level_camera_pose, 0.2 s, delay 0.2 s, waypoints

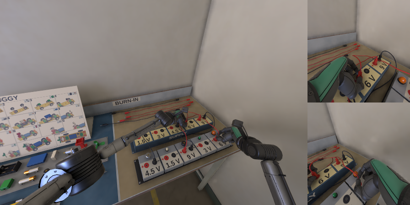R 329 475 357, -44 78 45, 71 -1 70, 0, tips 17 36 107, 19 52 109, 7 44 74, -10 40 66, -21 39 59. L 193 490 456, 65 76 -3, -10 5 -99, 1, tips 19 -35 108, 18 -57 109, 6 -45 63, -10 -43 56, -22 -42 51. Base. Head 0 31. Camera 541, 0 59 80, 100 0 0
R582619339456578545571499570000t500500500i500500500m500500500r500500500l500500500 L548623364565576497490505401001t500500500i500500500m500500500r500500500l500500500 B500500500 E500500

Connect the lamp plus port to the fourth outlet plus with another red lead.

R582619340457578545571499570000t503520486i504481485m500500497r500500497l500500497 L548622364565576497490505401000t503473479i507527478m500499499r500500498l501500500 B501500500
